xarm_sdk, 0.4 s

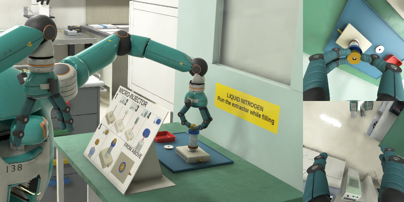R 354 -115 326, 0 0 -100, 0 100 0, 126, tips 0 -75 146, 12 74 147, -12 74 147. L 285 677 126, 0 0 -100, -100 -8 0, 21, tips 0 23 129, 12 -13 131, -12 -17 131. Base. Camera 1189 -831 696, -57 78 -26, 80 60 3
right.set_servo_cartesian([354.0, -114.7, 325.6, 180.0, 0.2, -179.9])
right.set_gripper_position(850)
right.move_thumb(0.0, -74.9, 145.6)
right.move_index(11.5, 73.6, 146.7)
right.move_middle(-11.5, 73.6, 146.7)
left.set_servo_cartesian([284.7, 677.4, 125.8, 180.0, 0.0, -85.3])
left.set_gripper_position(144)
left.move_thumb(0.0, 23.3, 129.5)
left.move_index(11.5, -13.4, 130.6)
left.move_middle(-11.5, -17.0, 131.3)
base.move(0.0, 0.0, 0.0)

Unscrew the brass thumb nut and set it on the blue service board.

right.set_servo_cartesian([354.0, -114.3, 325.5, 180.0, 0.2, -179.9])
left.set_servo_cartesian([284.2, 679.5, 126.1, 179.9, -0.2, -108.1])
left.set_gripper_position(197)
left.move_thumb(0.0, 27.9, 130.1)
left.move_index(11.5, -18.5, 130.9)
left.move_middle(-11.5, -21.4, 131.5)
base.move(0.0, -0.1, 0.0)
